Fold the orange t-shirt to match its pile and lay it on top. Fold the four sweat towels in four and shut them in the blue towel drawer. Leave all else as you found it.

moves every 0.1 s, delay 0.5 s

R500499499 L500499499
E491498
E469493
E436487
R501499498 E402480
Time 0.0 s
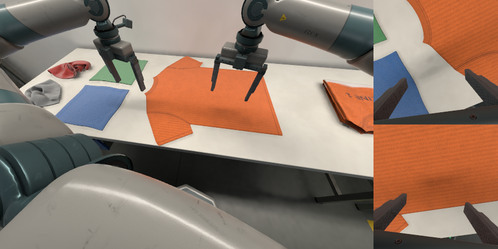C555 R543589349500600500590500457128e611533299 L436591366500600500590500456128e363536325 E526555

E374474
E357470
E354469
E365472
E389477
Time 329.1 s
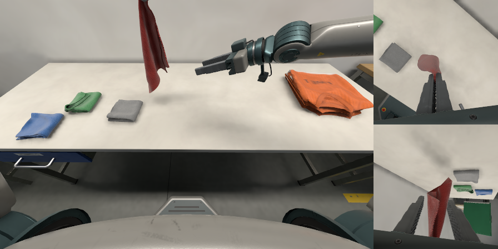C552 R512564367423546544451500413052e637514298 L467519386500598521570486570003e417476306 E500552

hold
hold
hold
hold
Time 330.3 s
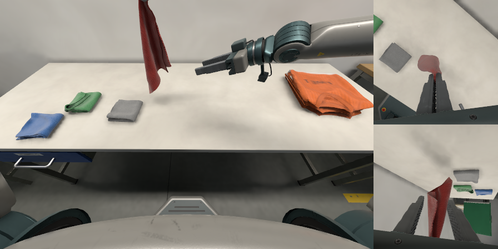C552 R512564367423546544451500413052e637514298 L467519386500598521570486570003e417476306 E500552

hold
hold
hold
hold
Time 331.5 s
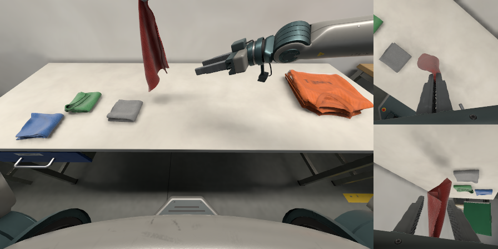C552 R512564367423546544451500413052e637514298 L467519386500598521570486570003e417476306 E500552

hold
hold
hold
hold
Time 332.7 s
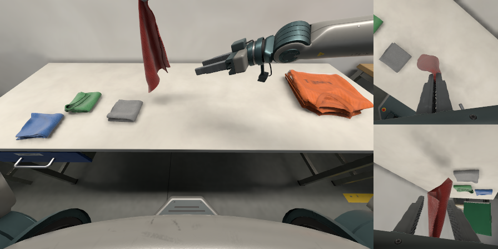C552 R512564367423546544451500413052e637514298 L467519386500598521570486570003e417476306 E500552

hold
R492499500500502500497
R484499503500503500496
R471500507501506501500
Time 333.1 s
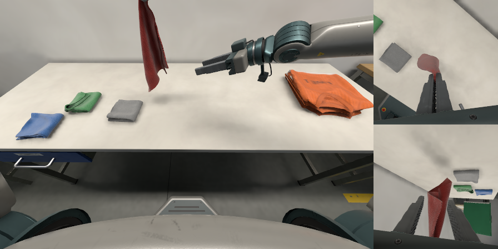C552 R512564367423546544451500413052e637514298 L467519386500598521570486570003e417476306 E500552

R462499511502509503500
R456498513503511504500
R455496514504512505496e467535545
R456495514504512505500
R458496514504512505500
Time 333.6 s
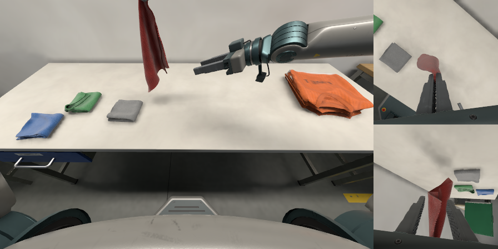C552 R507564369424546546448500415048e635516302 L467519386499598521570486570003e417476307 E500552

R460499515503510505500
R463502517503508504500e460521532
R470506517
R478507515501503501497
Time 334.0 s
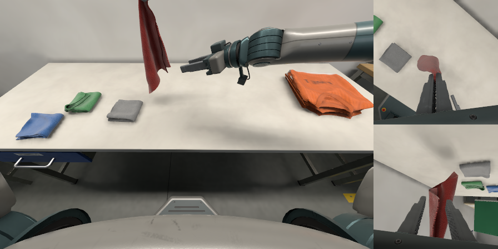C552 R495564372428543555439501421044e625526315 L467519386499598521570486570003e417476306 E500552

R487506510
hold
hold
hold
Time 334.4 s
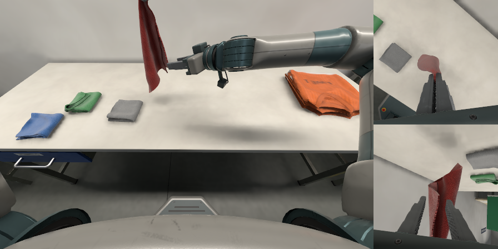C552 R483564378432538563432500427044e613533326 L467519385500598521570486570003e417476306 E500552

R500499499
hold
hold
hold
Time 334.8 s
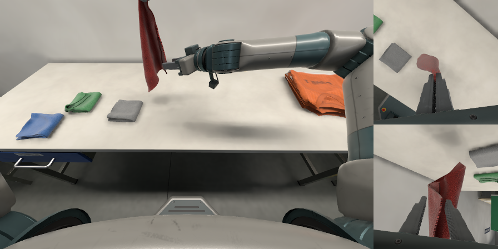C552 R480566381433538564431500428041e609535328 L467519385500598521570485570003e417476306 E500552

hold
R500499499
R501499499
hold
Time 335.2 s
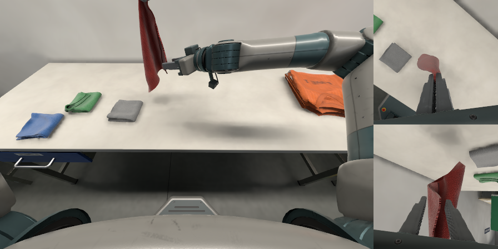C552 R480566381433538564431500428041e609535328 L467519385500598521570485570003e417476306 E500552

hold
hold
hold
R497502501
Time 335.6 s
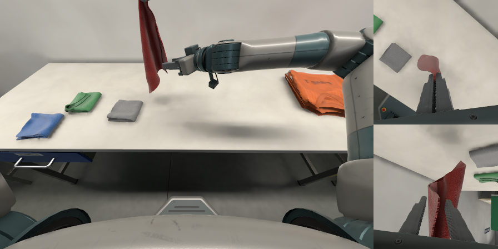C552 R480566381433538564431500428041e610535328 L467519385500598521570485570003e417476306 E500552

R495504504
R493507506
R492507506
R492507506
R493506506
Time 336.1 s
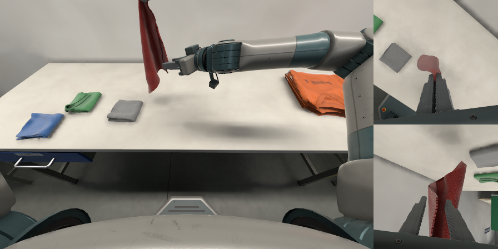C552 R481566381433538564431500428041e610535328 L467519385500598521570486570003e417476306 E500552

R494505504
hold
hold
hold
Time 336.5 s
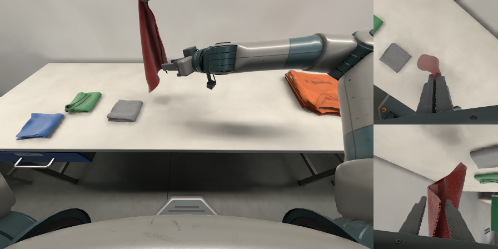C552 R478569383433538564431500428041e607537330 L467519385500598521570486570003e417476306 E500552

hold
hold
R500499499501500500460
hold
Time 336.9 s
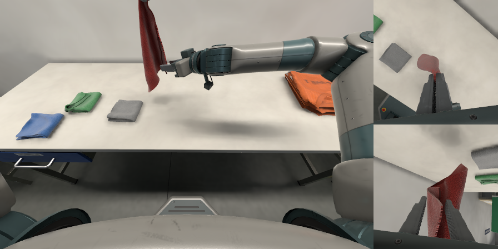C552 R477570384433538564431500428041e606538331 L467519385500598521570486570003e417476306 E500552

hold
hold
hold
hold
hold
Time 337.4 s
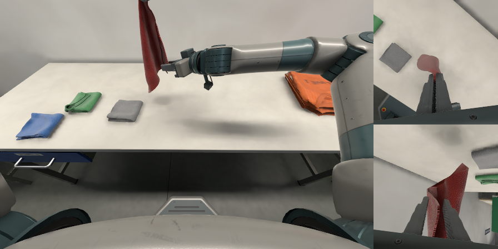C552 R477570384433537564431500428004e606539331 L467519385500598521570485570003e417476306 E500552

hold
hold
hold
R503498498499499499500 L499500499500502500500
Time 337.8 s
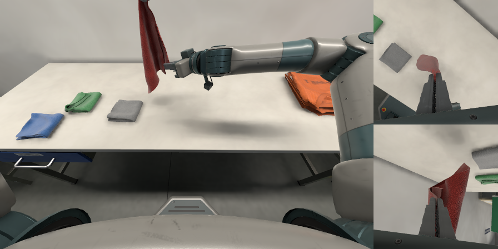C552 R477570384433537564431500428003e606539331 L467519385500598521570485570003e417476306 E500552

R506497497498498498500e506486495 L499501499500505501500
R510496496497496497500e510478491 L498503499499509502500
R513495495497495495500 L498504498499512502500
R517494495496493494500 L498505498499515503500
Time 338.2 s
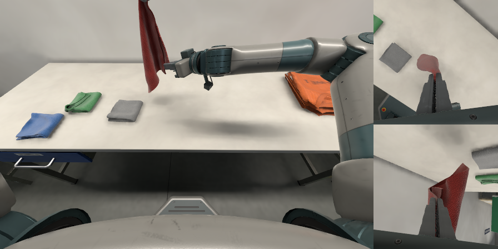C552 R477570384433537564431500428003e606539331 L467519385500598521570486570003e417476306 E500552

R519494494495493493500 L498505498499517503500
R519493493495492493500 L497506498499519503500e498507507
R518493493495492493500 L497506499498519503500e498507507
R518493493495492492500 L496507499498520503500e499507507
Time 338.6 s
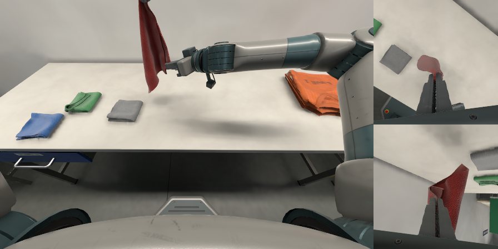C552 R479569384432540561433500425003e608534329 L467520385500598520575487564003e416477307 E500552

R517493494495492492500 L496507499498519504500e499508508
R517493494494492492500 L496507499498519504500e499509507
R516492495495493493500e494456481 L496506498499519504500
R515491496495493493500e495469486 L496506498499520503500
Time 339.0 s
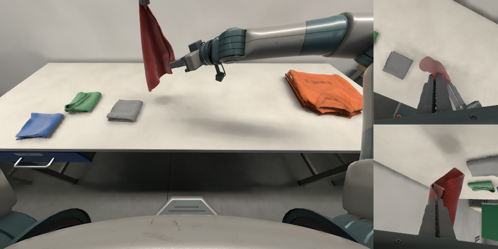C552 R485568382431548553440501420003e613522323 L466522385500598519587490549003e414478308 E500552

R513491496496493493500e499484491 L496507498499520503500
R512492496495493493500e502499498 L496507499498520503500
R511493495495492492500 L496507499498519504500
R511493496496492492500 L496507499498519503500
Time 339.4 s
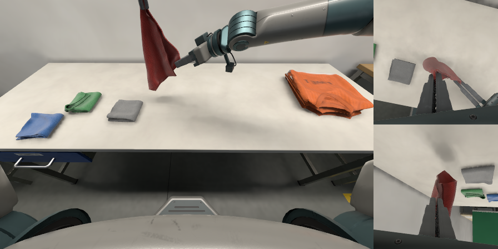C552 R491566380431557544447501415003e613507317 L465524386500599516595495531003e413480310 E500552

R510493495496492491500 L496507498498519503500
R510492496497493491500 L496507497498519502500
R509493496496493491500 L495507497499519502500
R509493497497493491500 L495507496499519502500
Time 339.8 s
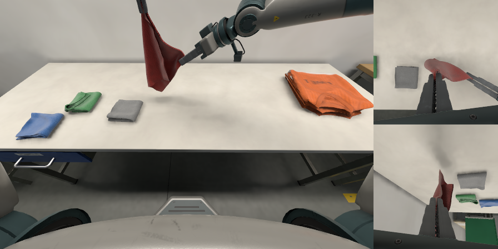C552 R495564380433564537452501412003e613503314 L464526385500599515599498510003e412482311 E500552

R509493497497493491500 L495508496499520502500
R509492498497493490500 L495508496498520502500
R509492497497493490500 L494508495498520502500e495507504
R509492498496494490500 L494508495498519502500
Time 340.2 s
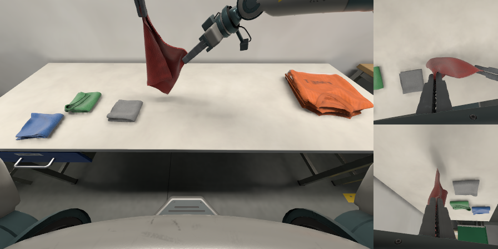C552 R498562379437572529460501409003e613505315 L463529385500599513599501490003e410485313 E500552

R509492498497494491500 L494508494499519502500
R508492498497494491500 L494508494499519502500
R508493498497493491500 L494508494499519502500
R507493498497493490500 L494508495498520502500
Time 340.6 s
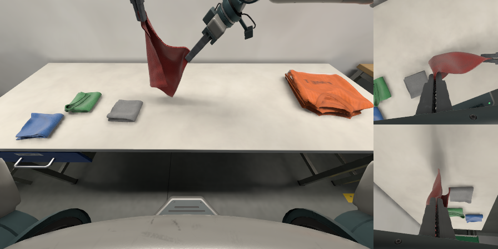C552 R501560379442579522467502406003e611505316 L461532384501599511595503469003e407487314 E500552

R507493498497493490500 L494508495498520502500
R506493498497494490500 L494507495498520502500
R506493498497494490500 L494507495498519502500
R506493498498494490500 L494507495499519502500e496507503
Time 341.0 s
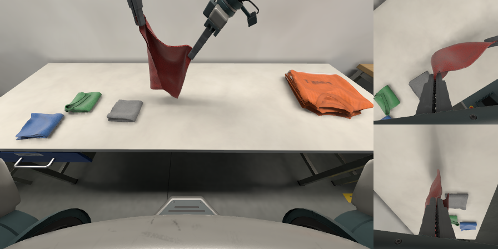C552 R504558379449585516473501404003e607503318 L459534383501600509587504450003e405489314 E500552

R506492498499495490500 L495507495499519501500e496507503
R506492499499495490500 L495507495499520501500e495507502
R507492499499495489500 L495506495498520501500
R506493499499495489500 L495506495498520501500
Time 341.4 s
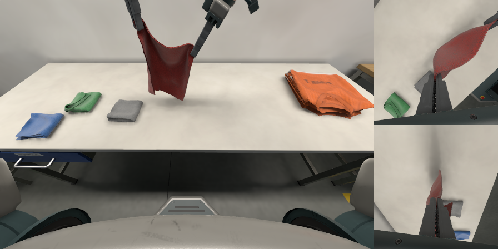C552 R506556378457590509480500402003e601501319 L457537382500600507574504433003e402492315 E500552

R507493499499495489500 L495507495498519501500
R506493499499495489500 L495507495498519501500
R506493499499495489500 L495507496499519501500
R506493499499495489500e475490502 L495506496499520500500
